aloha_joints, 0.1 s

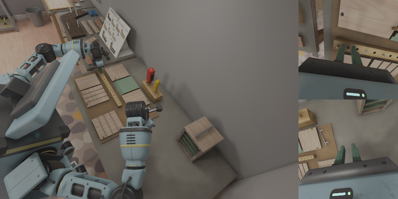R joints 145 59 -84 108 87 -97 57, 547 -324 243, 40 -6 -92, -16 -99 0, 20. L joints 127 45 -94 73 93 -89 19, 625 346 54, 0 0 -100, -16 -99 0, 20. Torso joints 297. Base. Camera 243 -559 944, 46 40 -79, 75 -65 11
[2.221, 0.781, -1.634, 1.275, 1.615, -1.555, 0.328, 0.18, 2.526, 1.026, -1.464, 1.877, 1.524, -1.686, 0.993, 0.18, 0.297, 0.000, 0.000, 0.000]

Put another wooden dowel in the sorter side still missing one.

[2.222, 0.781, -1.634, 1.277, 1.615, -1.556, 0.329, 0.00, 2.526, 1.026, -1.464, 1.877, 1.524, -1.686, 0.993, 0.18, 0.297, 0.000, 0.000, 0.000]
